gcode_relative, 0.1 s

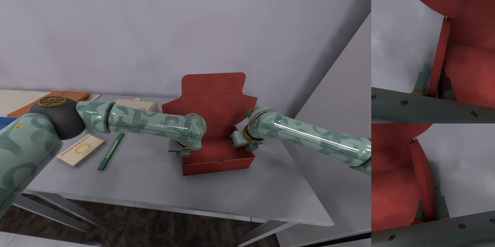R 560 -227 20, 35 4 -94, 12 -99 0, 9. L 532 19 21, 35 15 -93, 12 -99 -12, 17. Base. Head 0 40. Camera 211 0 444, 77 0 -64, 0 -100 0

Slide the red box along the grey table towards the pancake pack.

T1 G91 G1 X0.0 Y0.0 Z0.0 A0.0 B0.0 C0.0 S0.0
T2 G91 G1 X-0.2 Y-0.2 Z-1.3 A-0.2 B-0.1 C0.0 S14.5
M100 (base) 0.0 0.1 0.0
